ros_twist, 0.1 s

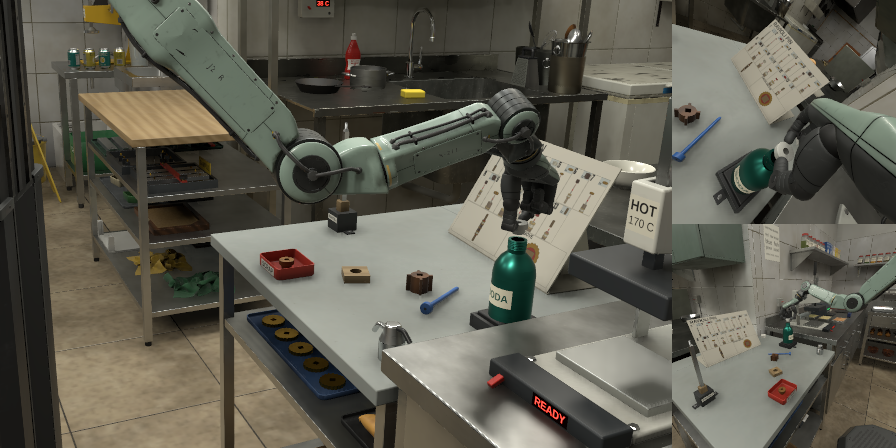R 749 196 207, 3 3 -100, 66 75 4, 14, tips 23 33 129, 23 78 130, 8 54 76, -13 51 67. Base. Camera 256 -1158 663, 11 94 -31, 99 -10 4

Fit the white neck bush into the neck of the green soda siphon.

twist: {linear: {x: 0.000, y: -0.006, z: -0.050}, angular: {x: 0.00, y: 0.00, z: 0.00}}
gripper: {position: 0.000}
thumb: {thumb_x: 0.000, thumb_y: 0.000, thumb_z: 0.000}
index: {index_x: 0.000, index_y: 0.000, index_z: 0.000}
middle: {middle_x: 0.000, middle_y: 0.000, middle_z: 0.000}
ring: {ring_x: 0.000, ring_y: 0.000, ring_z: 0.000}
cmd_vel: {linear: {x: 0.000, y: 0.000}, angular: {z: 0.00}}
